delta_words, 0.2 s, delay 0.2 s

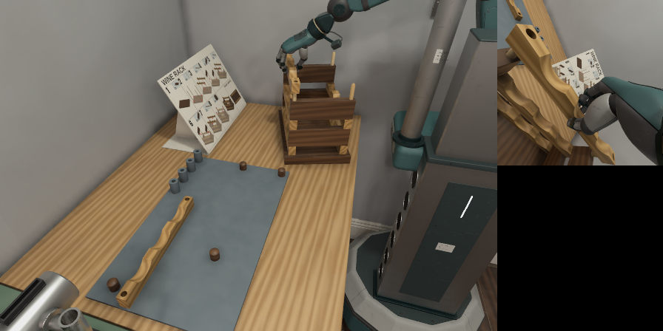R 127 375 1030, -7 95 31, -100 -8 0, 18, tips 16 27 125, 22 60 125, 4 61 124. Base. Camera 1403, -2 60 80, 100 3 0

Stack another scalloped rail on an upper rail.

R down 20 ccw 1 tipright 1 close 15t502524492i499486495m500491496 B500500500
